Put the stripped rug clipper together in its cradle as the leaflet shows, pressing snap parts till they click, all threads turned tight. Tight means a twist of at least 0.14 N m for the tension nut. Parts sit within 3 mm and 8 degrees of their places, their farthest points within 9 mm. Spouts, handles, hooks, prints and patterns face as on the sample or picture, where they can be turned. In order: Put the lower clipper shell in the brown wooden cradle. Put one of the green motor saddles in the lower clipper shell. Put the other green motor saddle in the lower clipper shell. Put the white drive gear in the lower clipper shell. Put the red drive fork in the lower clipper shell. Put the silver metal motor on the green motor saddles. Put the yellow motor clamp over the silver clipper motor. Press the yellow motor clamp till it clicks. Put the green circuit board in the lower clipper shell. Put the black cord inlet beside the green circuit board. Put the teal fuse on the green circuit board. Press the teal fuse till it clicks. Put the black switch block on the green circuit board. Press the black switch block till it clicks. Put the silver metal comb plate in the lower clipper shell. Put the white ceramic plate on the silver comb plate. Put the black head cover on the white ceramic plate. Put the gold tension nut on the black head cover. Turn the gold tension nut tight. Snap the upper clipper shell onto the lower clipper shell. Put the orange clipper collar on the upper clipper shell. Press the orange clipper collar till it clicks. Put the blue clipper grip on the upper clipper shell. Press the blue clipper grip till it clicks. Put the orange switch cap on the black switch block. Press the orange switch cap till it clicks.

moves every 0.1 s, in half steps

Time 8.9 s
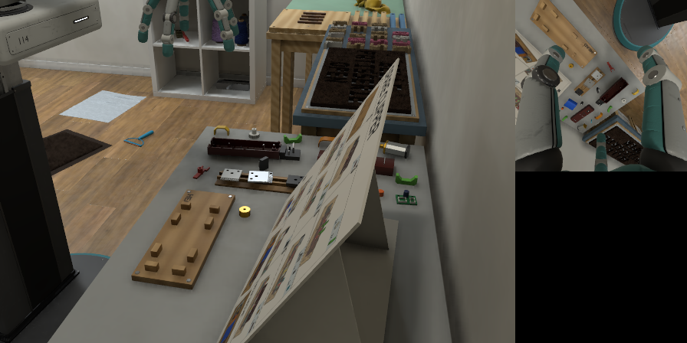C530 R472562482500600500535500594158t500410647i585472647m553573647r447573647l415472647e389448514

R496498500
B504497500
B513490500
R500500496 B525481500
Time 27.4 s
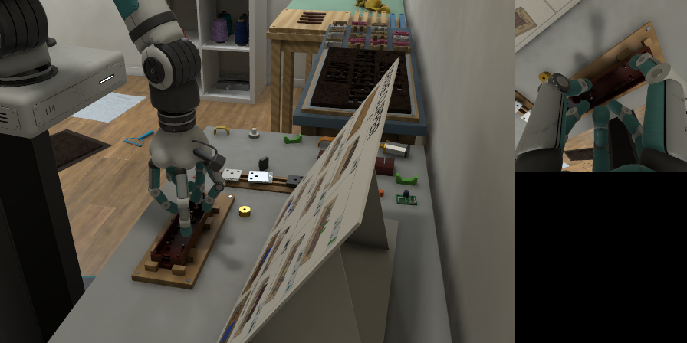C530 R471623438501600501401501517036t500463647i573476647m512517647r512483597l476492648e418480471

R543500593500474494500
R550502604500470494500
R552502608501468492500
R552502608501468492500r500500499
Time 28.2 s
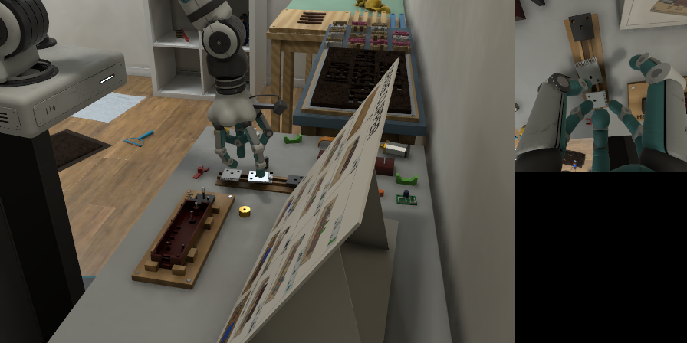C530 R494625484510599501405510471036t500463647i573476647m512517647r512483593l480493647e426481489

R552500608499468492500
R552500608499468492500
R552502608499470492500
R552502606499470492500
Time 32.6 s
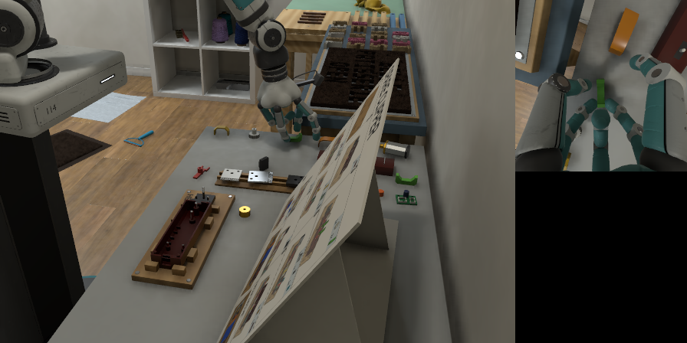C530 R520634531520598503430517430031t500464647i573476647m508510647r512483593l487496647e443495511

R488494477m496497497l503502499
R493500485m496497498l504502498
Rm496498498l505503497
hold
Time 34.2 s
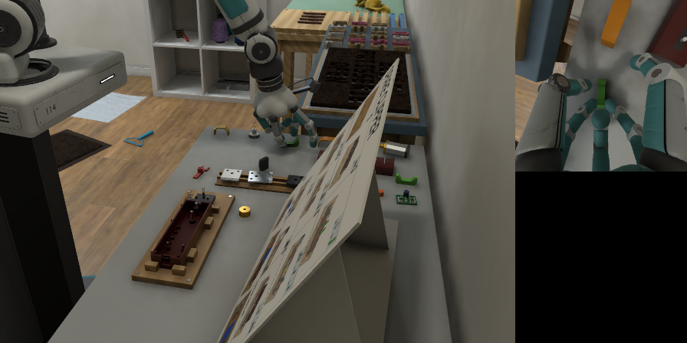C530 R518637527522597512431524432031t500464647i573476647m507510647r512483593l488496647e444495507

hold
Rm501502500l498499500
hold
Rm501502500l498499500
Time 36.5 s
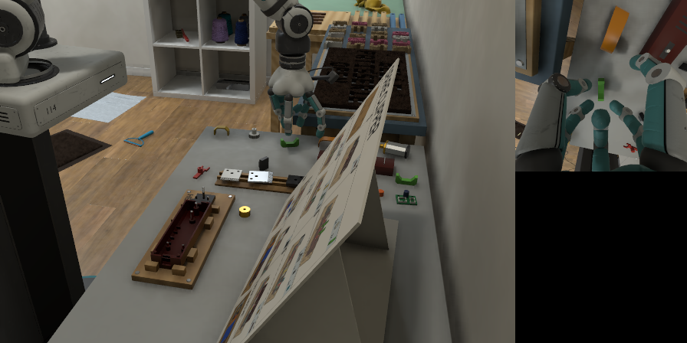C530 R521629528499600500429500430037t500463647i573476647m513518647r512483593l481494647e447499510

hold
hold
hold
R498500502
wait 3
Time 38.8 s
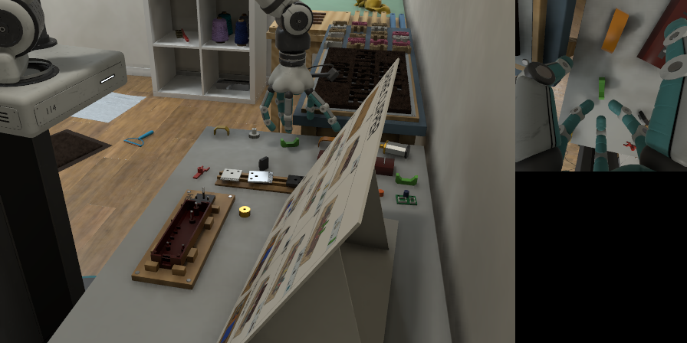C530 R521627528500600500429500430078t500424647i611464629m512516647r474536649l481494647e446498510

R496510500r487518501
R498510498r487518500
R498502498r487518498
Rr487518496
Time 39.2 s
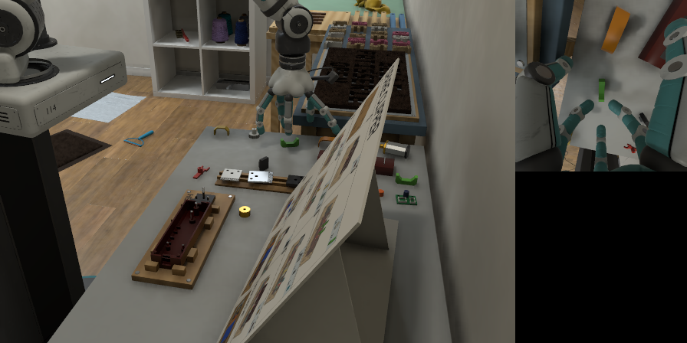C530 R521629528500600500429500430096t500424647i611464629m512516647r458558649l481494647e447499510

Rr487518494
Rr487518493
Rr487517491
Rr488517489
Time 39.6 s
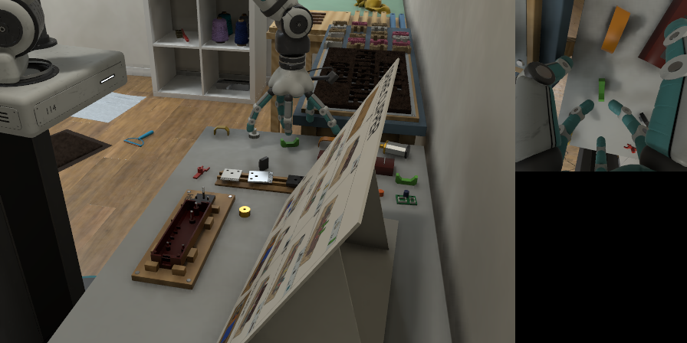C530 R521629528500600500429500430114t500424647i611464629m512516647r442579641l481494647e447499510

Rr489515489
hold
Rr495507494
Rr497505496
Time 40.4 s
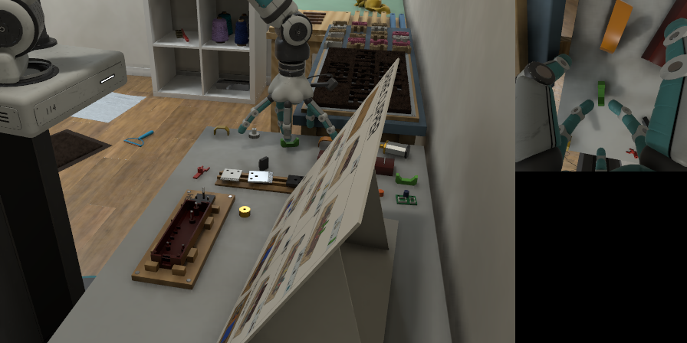C530 R521634528499600500427500431126t500422647i611464629m512516647r432593631l481494647e449501510

R496526500
R496522500r499501499
R498514498t500501500r499501499
R498504498500500498500r499501499
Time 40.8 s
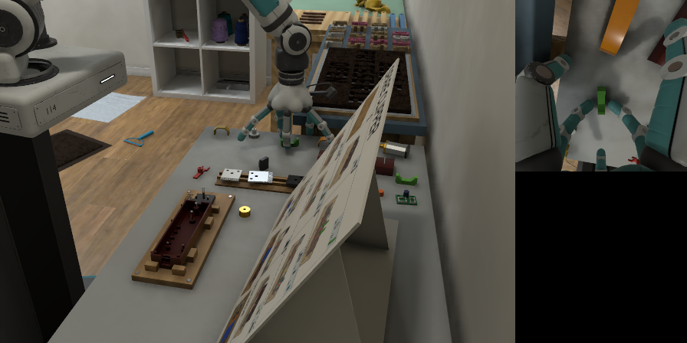C530 R521638528500600500427500431127t500423647i611464629m512516647r431594630l481494647e451503511

hold
R498498500
hold
Rm498498500l502501500
hold
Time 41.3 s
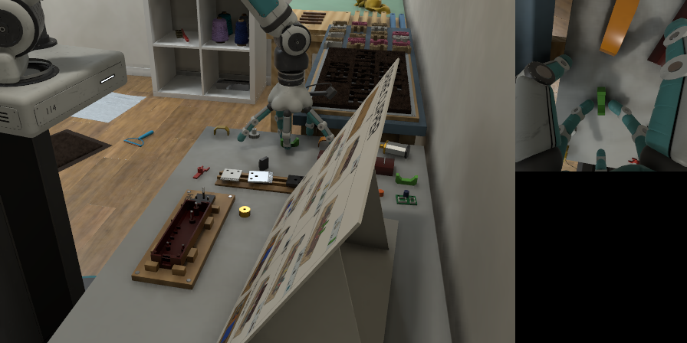C530 R521638528500600500427500431127t500423647i611464629m512516647r431595629l481494647e451503511

Rl502501500
Rm499498500l502501500
Rm499498500l502501500
Rm499498500l502501500
Rm499498500l502501500
Rm498498500l502500500
Rl502500500
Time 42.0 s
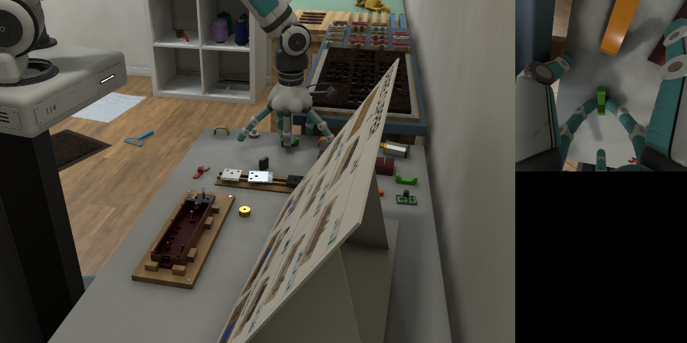C530 R521638528500600500427500431124t500423647i611464629m509512647r431595629l485495647e451503511

Rt500499500m498498500l503501500
Rl503501499
hold
Rm499498499l503501498
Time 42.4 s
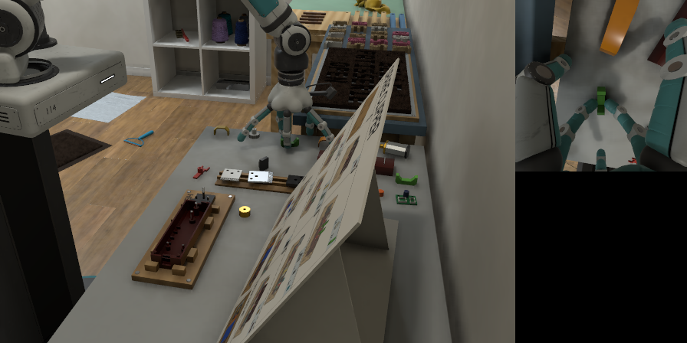C530 R521638528500600500427500431123t500422647i611464629m508511647r431595629l487496647e451503511

R494488496m498497499l504502498
R491470489500502500500
R480460468500504500500
R463466435500506500500m496496498l502501499
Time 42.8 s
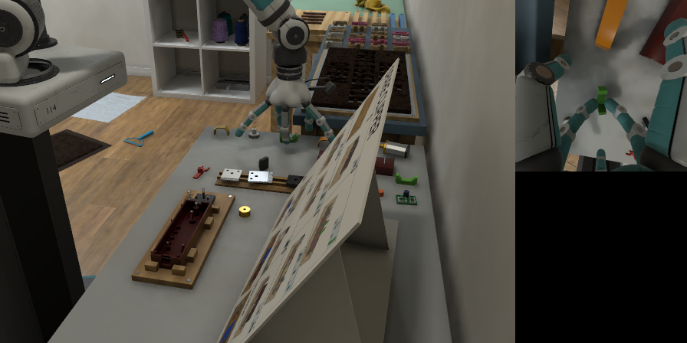C530 R519633525500600500426500432123t500422647i611464629m508511648r431595629l489496647e448499509

R449472408500510500500m496497498
R441476397500512500500
R439478397500512500500
R439478397500510500500
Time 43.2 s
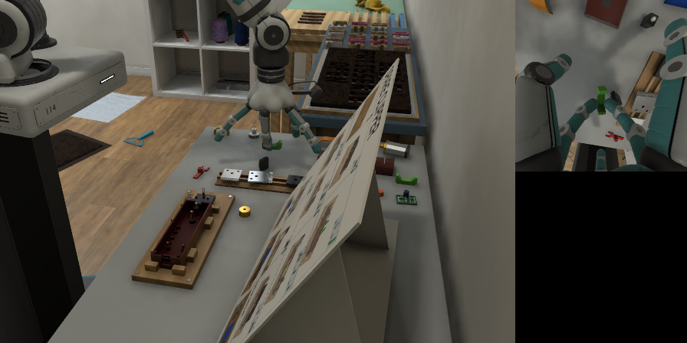C530 R508628504500600501421501438123t500422647i611464629m508510648r431595629l488496647e439490499

R442478395500510500500
R440482395498512502500
R440484395498512502500
R440488395498510502500
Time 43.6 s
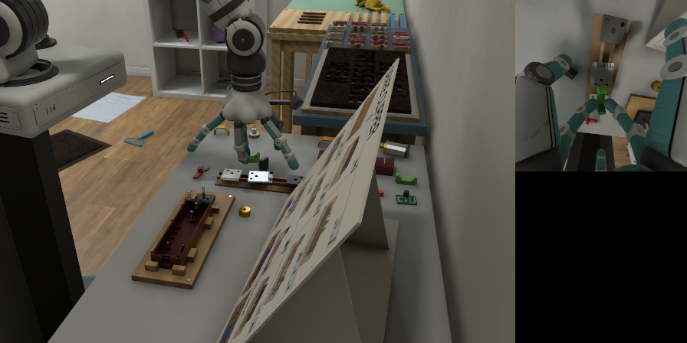C530 R495625482500600500416501445123t500422647i611464629m508510648r431595629l488496647e430483489

R440492395500510500500
R440496395500512500500
R440496395498512500500
R440496395498512502500
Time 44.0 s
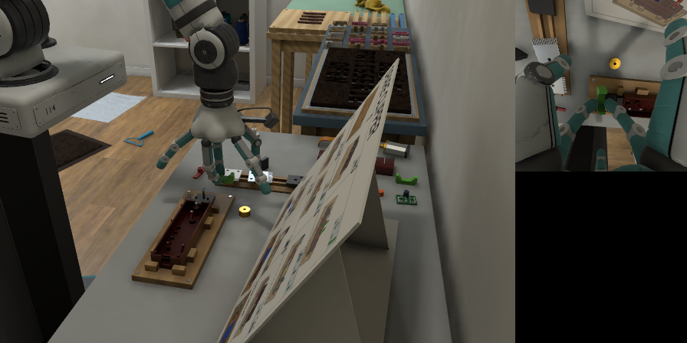C530 R482624459501600501412501452123t500422647i611464629m508510648r431595629l488496647e423480480

R440498395498510502500
R443500400498510500500
R452502416498510500500
R468510445
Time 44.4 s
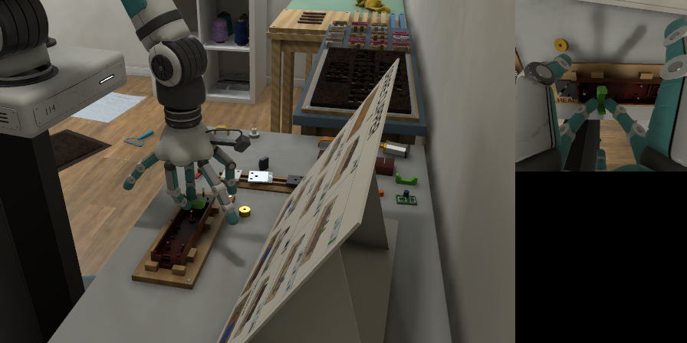C530 R471624438501600500409501460123t500422647i611464629m508510648r431595629l488496647e418480471

R482512471500502502500
hold
R498500498498500500500
hold
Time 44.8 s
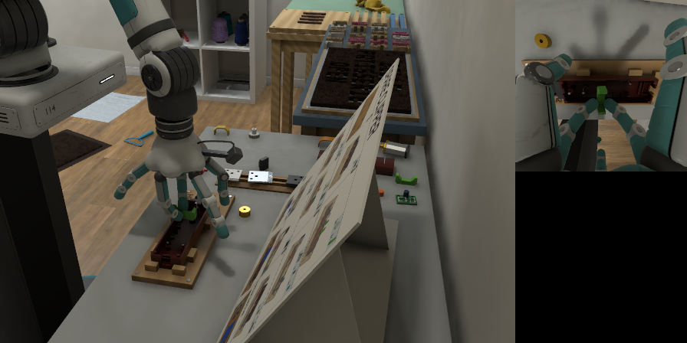C530 R469626435500600500408500460123t500422647i611464629m508510648r431595629l488496647e419481469

hold
R500500502488498501500
R500502502476496502500
R500502504474494504500
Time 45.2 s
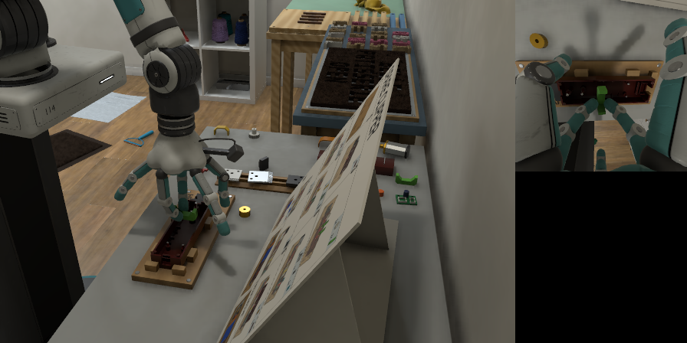C530 R469626435499600491409496459123t500422647i611464629m508510648r431595629l488496647e419480471

R500500504478494502500
R500500502488496501500
hold
hold
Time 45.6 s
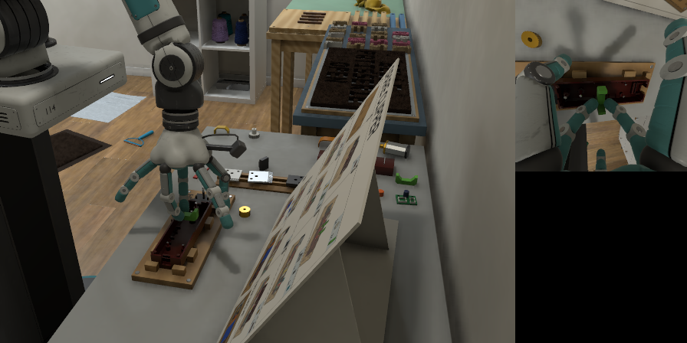C530 R469626435498598481410490457123t500422647i611464629m508510648r431595629l488496647e420480474

hold
R498500500
R498504500
R498506500
R498508500
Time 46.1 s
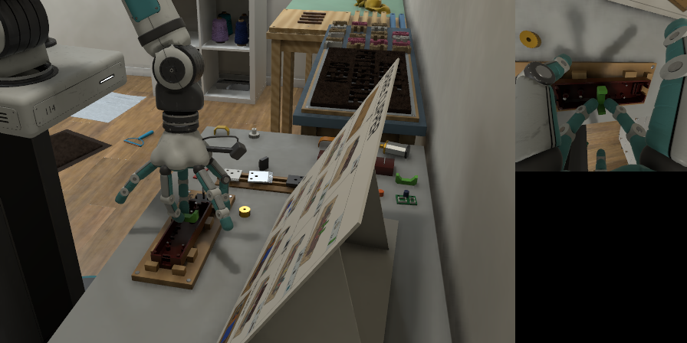C530 R469627435498598481410490457123t500422647i611464629m508510648r431595629l488496647e421481473

R498512500
R496520500
R496524500
R498522500
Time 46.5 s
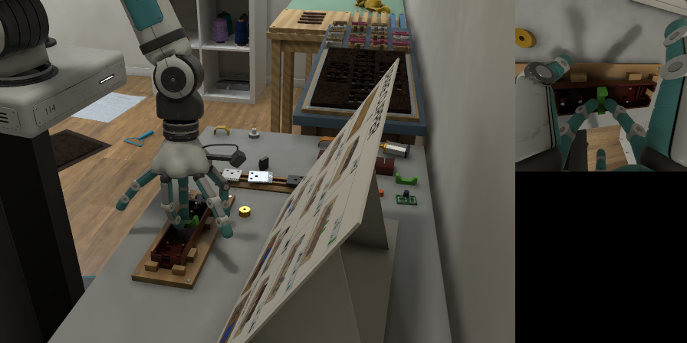C530 R469632435498598481410490457123t500422647i611464629m507510648r431595629l488496647e424483472

R500514500
R498506500m501501500l499500501
Rm502502500
Rm502501500
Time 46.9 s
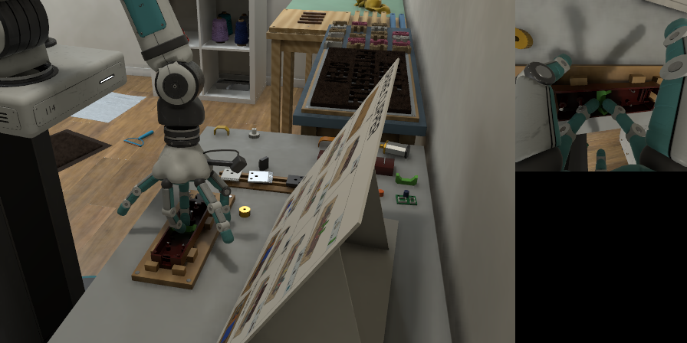C530 R469633435498598481410490457122t500422647i611464629m506509646r431595629l489496646e425484471

hold
Rt500499500
R498496500
R498484500
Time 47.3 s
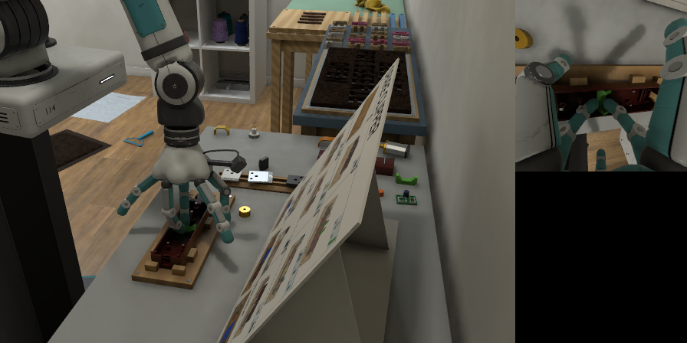C530 R469633435498598481410490457123t500421647i611464629m507510646r431595629l489496647e425484471

R498470500
R498464500
R498466500
R498478498
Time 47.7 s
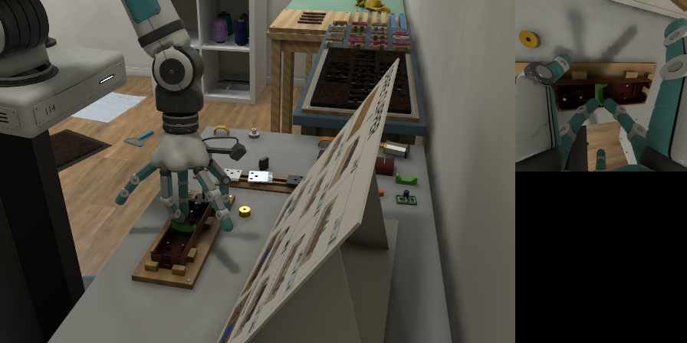C530 R469627435498598481410490457123t500421647i611464629m507510646r431595629l489496647e420480474

Rt500501500
hold
R498500500
R498498500
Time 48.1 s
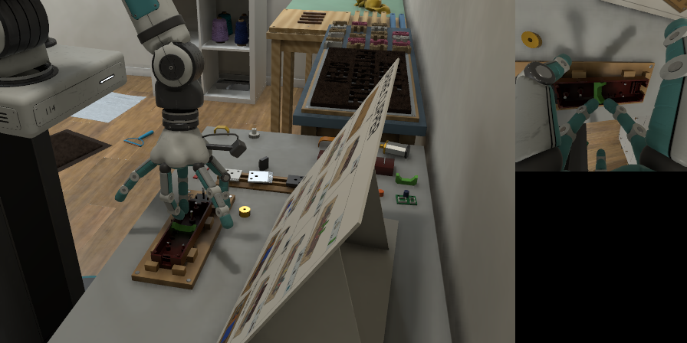C530 R469626435498598481410490457122t500422647i611464629m507510646r431595629l489496647e420480474

R496490500508500499500
R496484498518500499500
R496488496524500498500
R498494496526498496500
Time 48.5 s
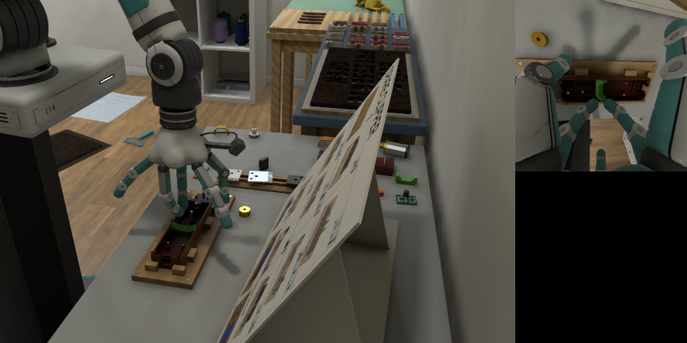C530 R469624435499600492410496456122t500422647i611464629m507510646r431595629l489496647e418480472

R500498498516498497500
hold
R498498502502500500500
hold
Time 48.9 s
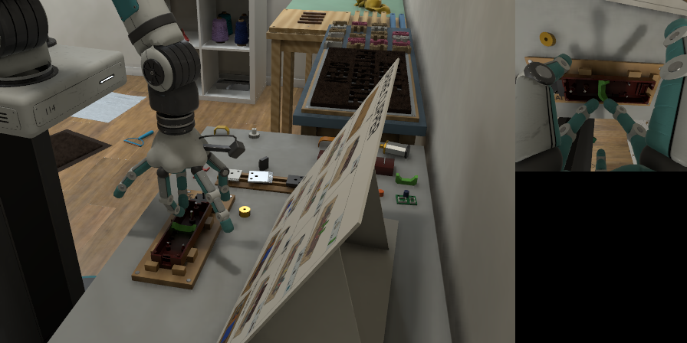C530 R469624435500600500410500456122t500422647i611464629m507510646r431595629l489496647e418480470

hold
R509488515500496500500
R522476534500492500500
R540470561498486500500
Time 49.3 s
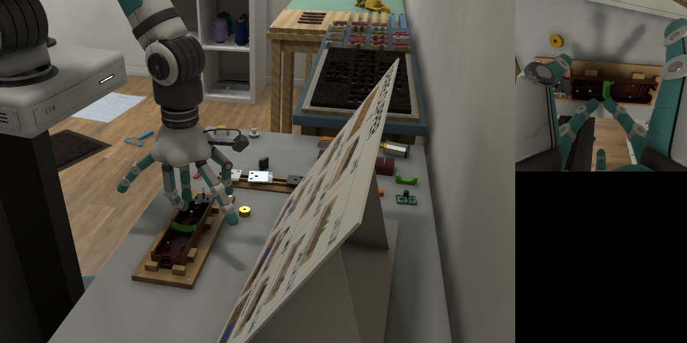C530 R471621438500600500412500453122t500422647i611464629m507510646r431595629l489496647e417479472

R556472584500480500500
R565474597500476500500
R567474599500476500500
R567472599502476498500
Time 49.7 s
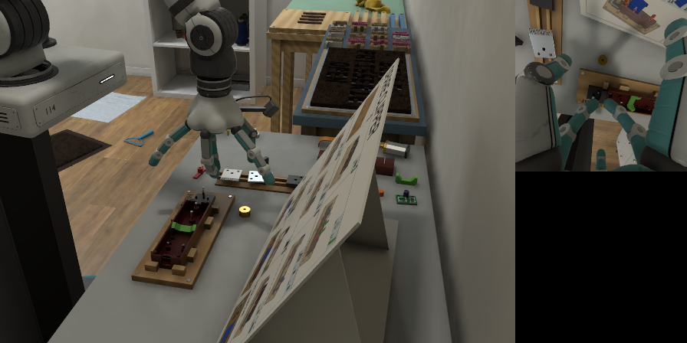C530 R485616458499600499421499439122t500422647i611464629m507510646r431595629l489496647e420478481

R567472597502476498500
R567472597502474500500
R567472599502474500500
R567472599502476498500
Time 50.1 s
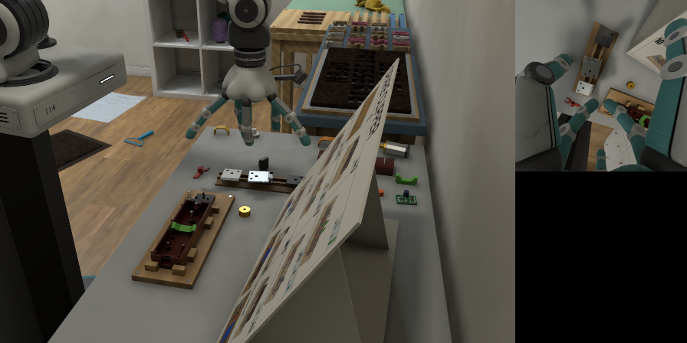C530 R500610480499600499434499425122t500422647i611464629m507510646r431595629l489496647e424480489

R567472599502476498500
R567472597502476500500
R567472597502476500500
R567472597500476498500
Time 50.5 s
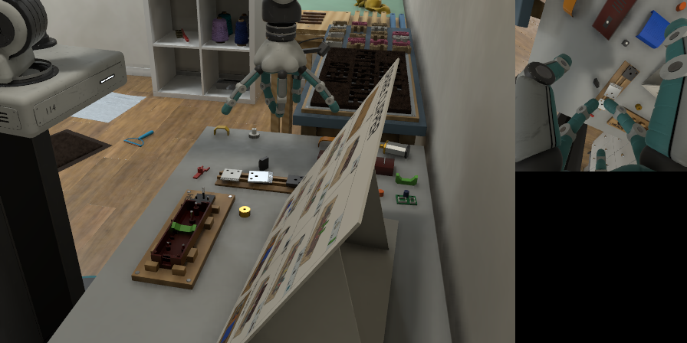C530 R515604501499600500448499415122t500422647i611464629m507510646r431595629l489496647e431484497

R567472597500476498500
R565472597502476500500
R561474593502476500500
R551480574502480498500
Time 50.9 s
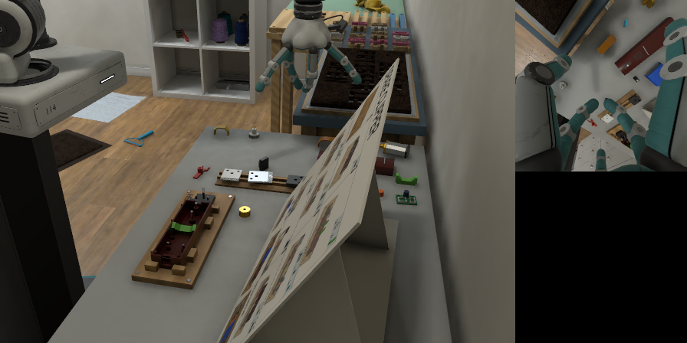C530 R530599522499600499465499406122t500422647i611464629m507510646r431595629l489496647e440491505

R534484553502486498500
R516490527
hold
R498496498
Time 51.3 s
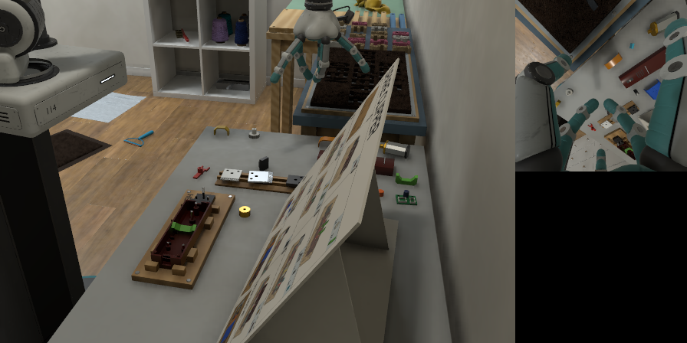C530 R535597530500600500471500404122t500422647i611464629m507510646r431595629l489496647e443495508

R498496498
R500496498500498500500
R512492495500490500500
R527488492500476498500
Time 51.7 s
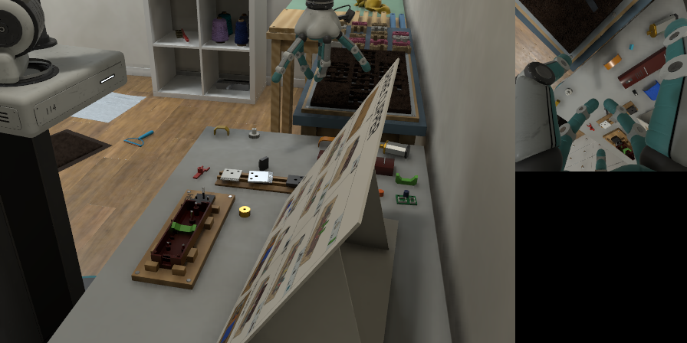C530 R536596530500600500474500404122t500422647i611464629m507510646r431595629l489496647e444495508

R549494486500458500500
R565502483500444500500
R561508483500448500500
R545504487500462498500
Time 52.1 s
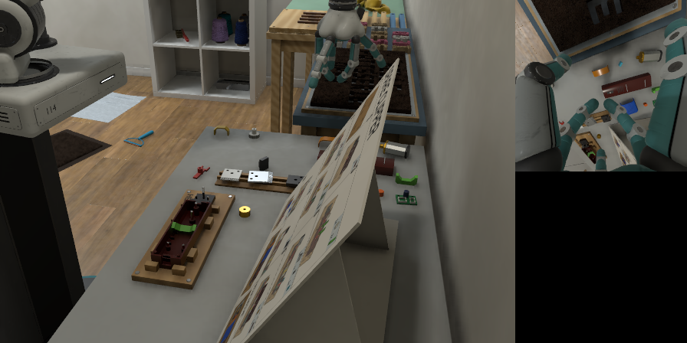C530 R549597527500600500509500400122t500422647i611464629m507510646r431595629l489496647e452505508

R523500492500480498500
hold
hold
R496496500500500500500
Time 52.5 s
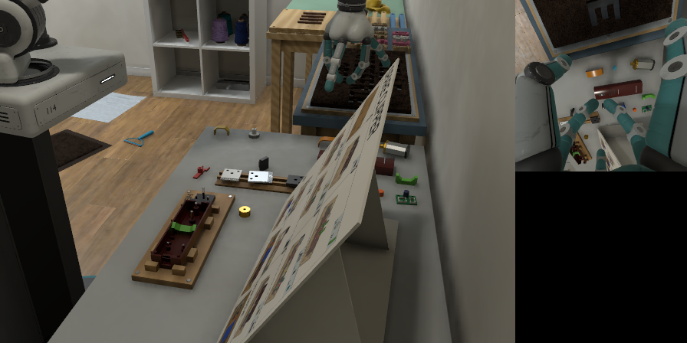C530 R552597526500600500517500402122t500422647i611464629m507510646r431595629l489496647e455508507

hold
R498498500
Rt500503502m501502500l498499500
Rt500493498
Rt500491498m501502500l498499500
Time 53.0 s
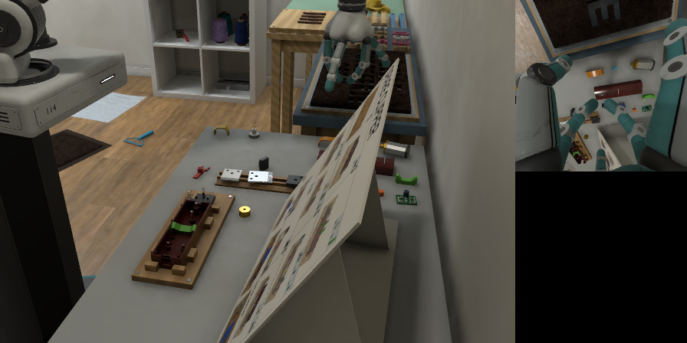C530 R552597526500600500518500402123t500422647i611464629m508511646r431595629l487496647e455508508

Rm501502500l498499500
Rt500491497m501502500l498499500
Rt500492497m501502500l498499500
Rt500492497m501502500l498499500
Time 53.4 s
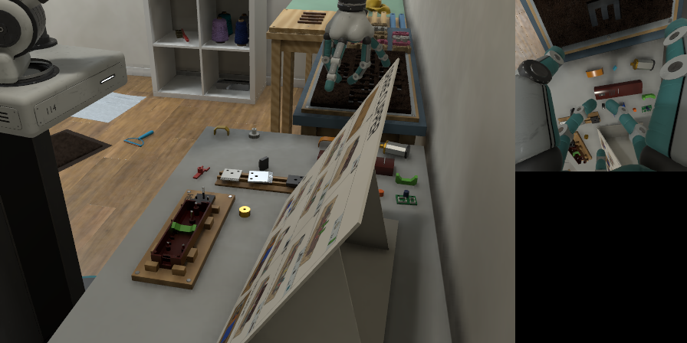C530 R552597526500600500518500402133t500409643i611464629m509513646r431595629l485495647e455508508

Rt500492496m502502500l498500500
Rt500492496l498500500
Rt500492496m502502500
Rt500493496m501502500
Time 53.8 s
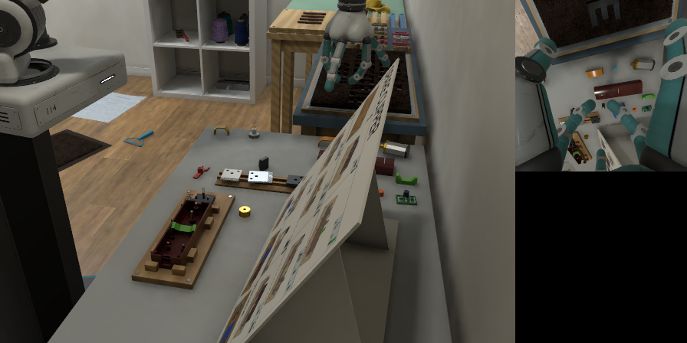C530 R552597526500600500518500402141t500399639i611464629m511515646r431595629l483495647e455508508

Rt500494497m501502500
Rt500495498m501502500
Rt500497498m502502500
Rt500496498m502502501
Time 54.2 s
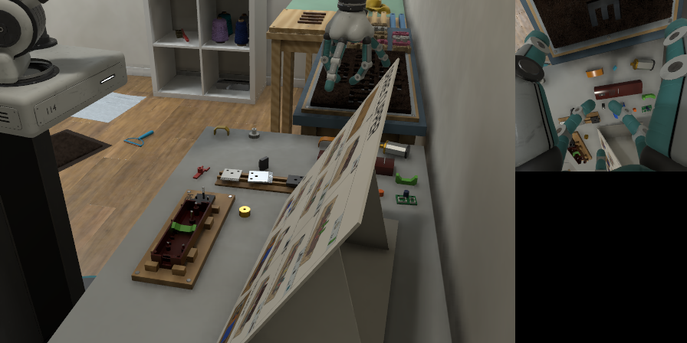C530 R552597526500600500518500402147t500393636i611464629m512517646r431595629l483495647e455508508

Rt500496498m502503501
R496496498t500497498
Rt500497498
Rt500497498
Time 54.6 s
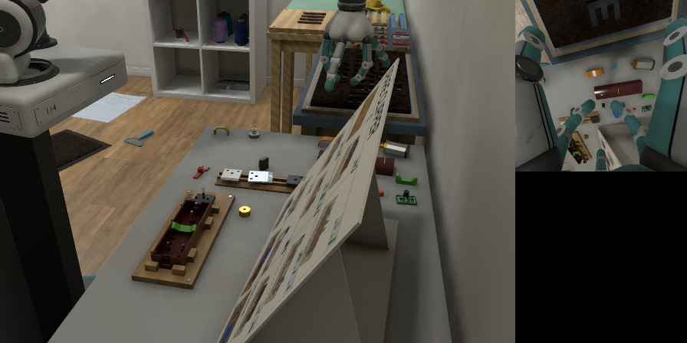C530 R552597526500600500518500402153t500387632i611464629m514519647r431595629l483495647e455508507

hold
Rt500498499
R489498489500504500500t500493494
R474498472500510500500
R456496449500520498500t500497497
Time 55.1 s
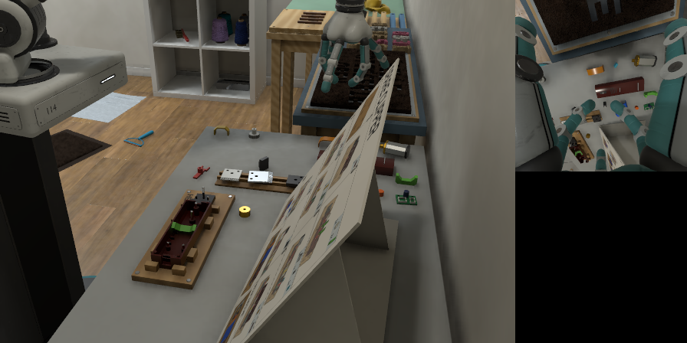C530 R550597523500600500514500401158t500381627i611464629m514520647r431595629l483495647e453505506

R437496425500530498500
R424496410500536500500
R419496406500538502500
R419498406500540500500
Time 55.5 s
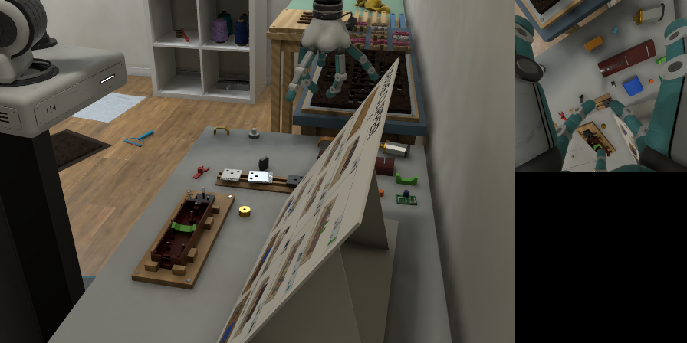C530 R535597505500600500489500401158t500381627i611464629m514520647r431595629l483495647e442492498

R419498406500540500500
R419498404500540502500
R419498404500538502500
R419504406498538502500
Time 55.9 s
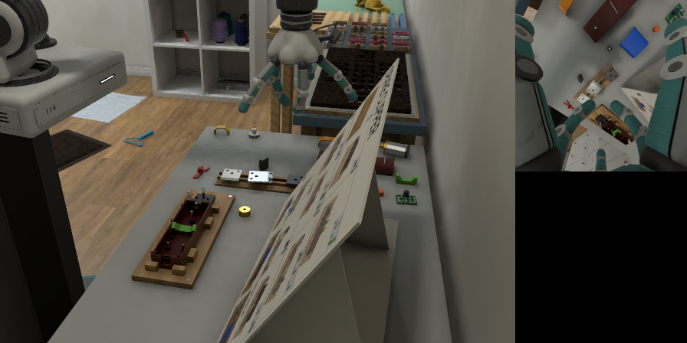C530 R518597485500600501460501408158t500381627i611464629m514520647r431595629l483495647e430483491

R419512406498538504500
R421524408498538506500
R422534410495538508500
R426544412495536510500
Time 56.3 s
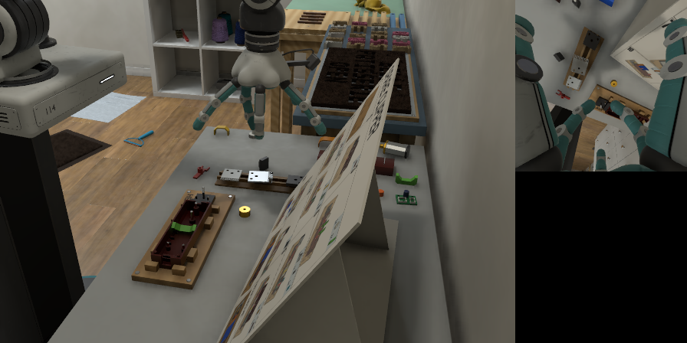C530 R501602465497600499435497424158t500381627i611464629m514520647r431595629l483495647e423479485

R428554414493534510500
R430560417493534512500
R432560419493534512500
R434560421491532511500
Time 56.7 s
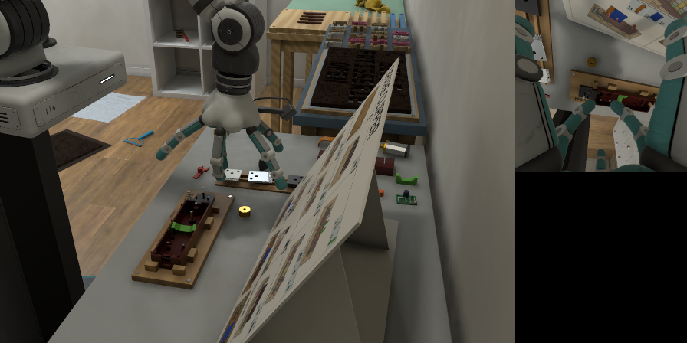C530 R486615447488599497418489443158t500381627i611464629m514520647r431595629l483495647e425482477

R436558423491530511500
R446550438491524507500
R465540461494514506500
R483524483496506502500
